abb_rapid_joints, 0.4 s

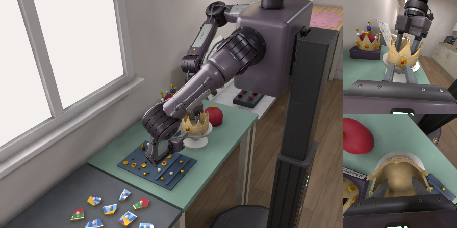R joints 86 6 -120 99 -60 -9 136, 352 7 120, 0 0 -100, -72 70 -1, 66. L joints 41 53 -105 80 11 56 -132, 359 106 108, 2 -99 -13, -99 -4 15, 28. Torso joints 858. Base. Camera -296 1084 966, 49 -68 -54, -83 -56 -5
T_ROB_R: MoveAbsJ [85.7,6.3,-120.1,99.3,-60.5,-9.4,136.1], vmax, fine, tool0;
T_ROB_R: g_MoveTo 65.5;
T_ROB_L: MoveAbsJ [41.2,53.0,-104.8,80.3,11.4,55.9,-131.8], vmax, fine, tool0;
T_ROB_L: g_MoveTo 27.9;
Set_torso [858.3];
Set_base [0.0,0.0,0.0];

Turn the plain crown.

T_ROB_R: MoveAbsJ [85.7,6.3,-120.0,99.3,-60.5,-9.3,136.1], vmax, fine, tool0;
T_ROB_R: g_MoveTo 81.5;
T_ROB_L: MoveAbsJ [54.0,64.5,-106.0,95.7,-11.9,29.8,-109.4], vmax, fine, tool0;
T_ROB_L: g_MoveTo 31.0;
Set_base [0.0,0.1,0.0];
